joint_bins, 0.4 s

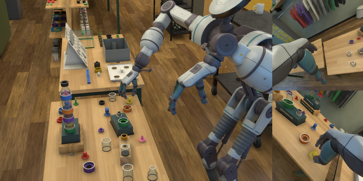R joints 66 98 -76 127 33 -31 62, 485 -477 63, 0 1 -100, 100 5 0, 39, tips 21 29 153, 33 89 154, 9 88 154. L joints 102 75 -44 110 77 -89 30, 662 458 503, 1 0 -100, -100 0 -1, 119, tips 22 14 152, 30 -130 154, 6 -130 154. Torso joints 449. Base. Camera 1311 1374 1123, -38 -81 -45, -90 43 -1

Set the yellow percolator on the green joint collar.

126 124 123 124 116 130 137 64 128 130 128 128 125 128 128 124 128 128 128 128 128 128 128 128 255 128 128 128 128 128 128 128 128 128 128 128 128 128
